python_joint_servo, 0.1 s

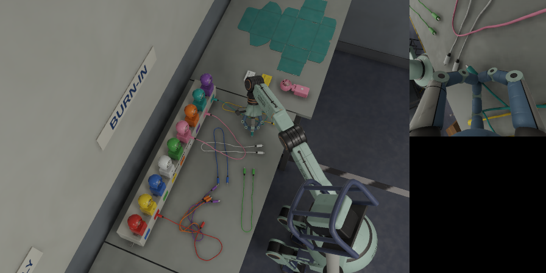R joints 42 50 39 27 114 30, 466 -293 27, -21 56 -80, 27 -75 -60, 2, tips 0 -7 130, 9 3 133, -9 3 133. Torso joints 53. Base. Camera 211 709 1868, 22 -42 -88, -92 -40 -4
arm.servo_j([0.725, 0.868, 0.677, 0.468, 1.983, 0.529])
arm.gripper.move(0.002)
arm.move_thumb(0.000, -0.007, 0.130)
arm.move_index(0.009, 0.003, 0.133)
arm.move_middle(-0.009, 0.003, 0.133)
torso.move(0.053)
base.move(0.000, 0.000, 0.000)

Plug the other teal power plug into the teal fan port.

arm.servo_j([0.727, 0.868, 0.647, 0.474, 2.013, 0.542])
arm.gripper.move(0.000)
arm.move_thumb(0.000, -0.003, 0.129)
arm.move_index(-0.001, 0.000, 0.126)
arm.move_middle(0.001, -0.001, 0.126)
